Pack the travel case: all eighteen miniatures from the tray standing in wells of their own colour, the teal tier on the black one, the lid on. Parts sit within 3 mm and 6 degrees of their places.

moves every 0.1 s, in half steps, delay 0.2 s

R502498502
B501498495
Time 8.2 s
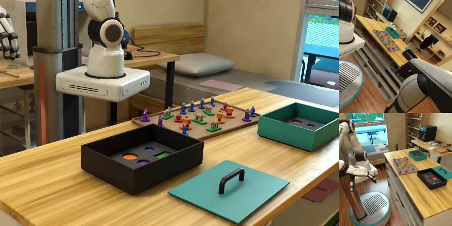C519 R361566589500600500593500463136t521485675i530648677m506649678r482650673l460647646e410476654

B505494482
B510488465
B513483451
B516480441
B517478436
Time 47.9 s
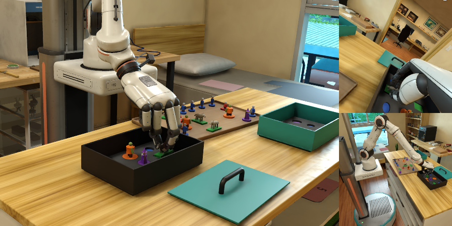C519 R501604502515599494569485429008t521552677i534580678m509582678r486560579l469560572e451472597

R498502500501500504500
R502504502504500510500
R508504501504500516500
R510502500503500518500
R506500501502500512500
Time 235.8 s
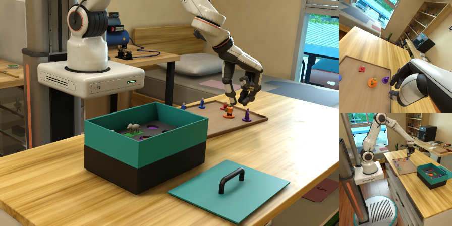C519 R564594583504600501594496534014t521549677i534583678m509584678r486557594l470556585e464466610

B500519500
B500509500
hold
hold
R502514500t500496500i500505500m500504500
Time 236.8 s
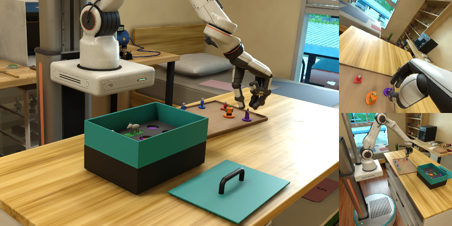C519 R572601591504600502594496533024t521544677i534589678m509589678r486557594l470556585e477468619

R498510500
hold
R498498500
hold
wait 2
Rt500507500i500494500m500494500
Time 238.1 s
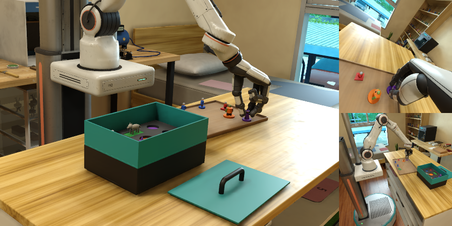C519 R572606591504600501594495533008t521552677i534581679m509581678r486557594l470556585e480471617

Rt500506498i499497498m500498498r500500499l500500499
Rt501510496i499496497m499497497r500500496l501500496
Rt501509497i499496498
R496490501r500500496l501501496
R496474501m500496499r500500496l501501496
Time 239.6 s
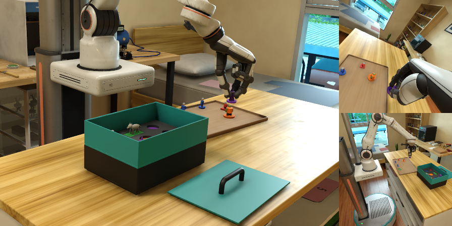C519 R552585571505600501594494533004t521553676i534578678m509579678r486558581l469559573e464463618

R428480428r499502499
R428480426
R428480426
R428480428
R428480428
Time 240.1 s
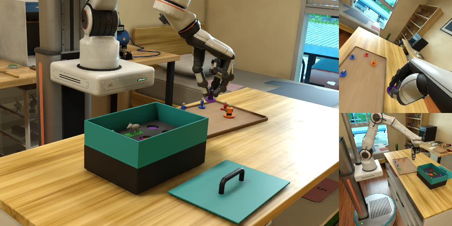C519 R533579551505600501594494533004t521553676i534578678m509579678r485561579l469560572e457463613

R430480430
R430480430
R428480428
R428482428
R428484428
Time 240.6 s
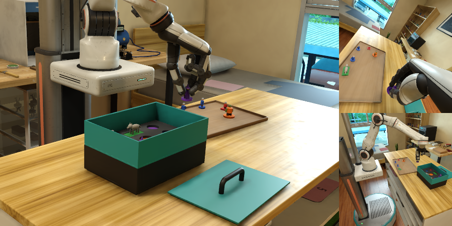C519 R514574532505600501594495533004t521553676i534578678m509579678r485561579l469560572e452466605

R433486433
R440490440
R454500454
R469506468
R483508484
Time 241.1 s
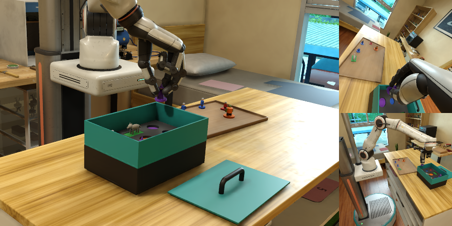C519 R496570514505600502594495533004t521553676i534578678m509579678r485561579l469560572e447472594

hold
hold
hold
hold
hold
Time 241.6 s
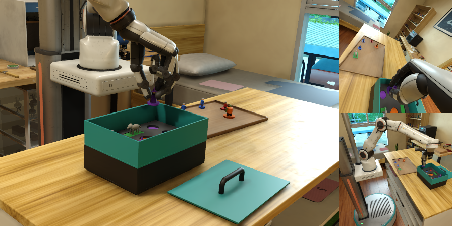C519 R492572511504600502594495533004t521553676i534578678m509579678r485561579l469560572e446475590

R501498506
hold
hold
hold
R500512502
R498528502
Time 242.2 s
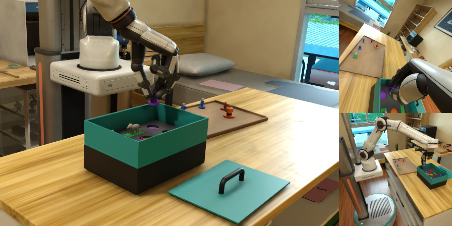C519 R493572511504600501594496533004t521553676i534578678m509579678r485561579l469560572e446475591

R498544502
R498550502
R500546502
R500536502
R498524502
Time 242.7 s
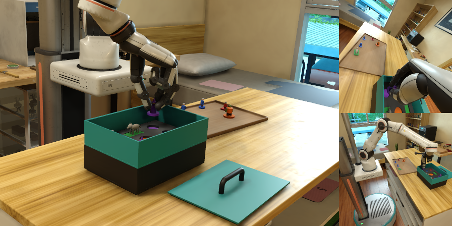C519 R493581511504600502594495533004t521553676i534578678m509579678r485561579l469560572e446477588

R498518502
R498512502
R501510504
hold
R498500502
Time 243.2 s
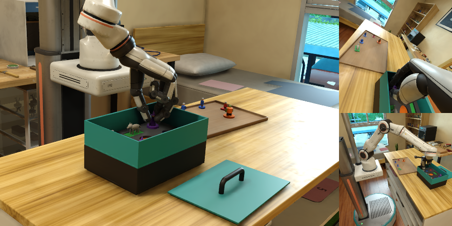C519 R493588511504600502594495533004t521553676i534578678m509579678r485561579l469560572e447479586

hold
hold
Rt500506498i499497499m500497498
Rt500502500i500499500m500499500
Rt500499500i500501500m500501500
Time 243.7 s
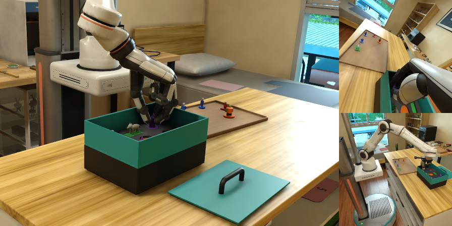C519 R493589511504600501594495533004t521553676i534578678m509579678r485561579l469560572e447480585

Rt500499500i500501500m500501500
Rt500498500i500502500m500502500
Rt500498500i500503500m500503500
Rt500496500i500506500m500506500r500499502l500499502
hold
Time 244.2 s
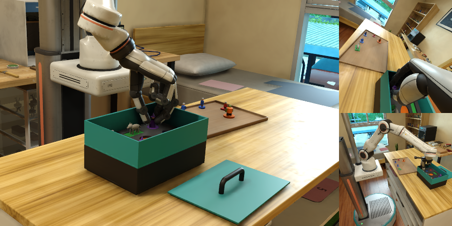C519 R493589511504600501594495533008t521551677i534580678m509581678r485561579l469560572e447480585

Ri500503500m500502500r500497509l501497507
Rr500498506l502496507
R500494502r501497506l501498508
R500480502r501498505l501499505
R500462502r500498504l500501504
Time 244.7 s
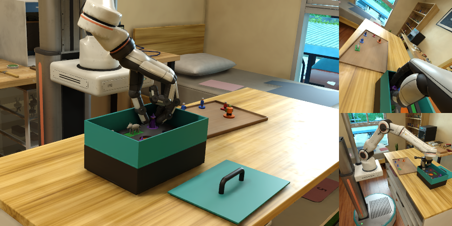C519 R493589511504600501594495533016t521548677i534586678m509585678r486558587l469555579e447480585

R501448504r500500503l501500502
R503442508r500501502
R514454526r500501502l501500501
R529470544
R545488566
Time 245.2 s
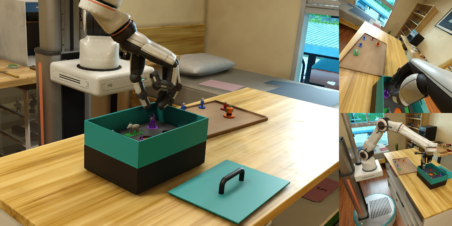C519 R493578512504600501594496533016t521548677i534586678m509585678r486556592l470556584e446476589

R555498579
R558506584r500500501
R558510586
R560514588
R558514586
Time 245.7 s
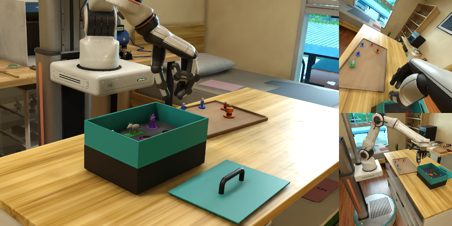C519 R507577531504600501594496533016t521548677i534586678m509585678r486557593l470556585e450468601

R558514586
R558512586
R558514584
R560514586
R560514586
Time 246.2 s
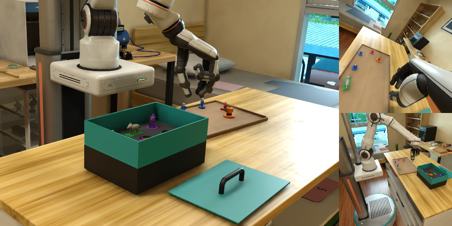C519 R524581554503600501594496533016t521548677i534586678m509585678r486557594l470556585e453462614

R560514586
R560514586
R560514584
R560516586
R555518583
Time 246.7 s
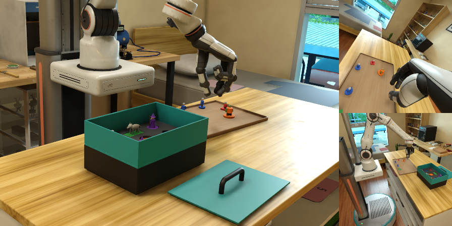C519 R542586577503600501594497533016t521548677i534586678m509585678r486557594l470556585e457460623

R552518575
R544520564
R531520544
R518518526
R508510511
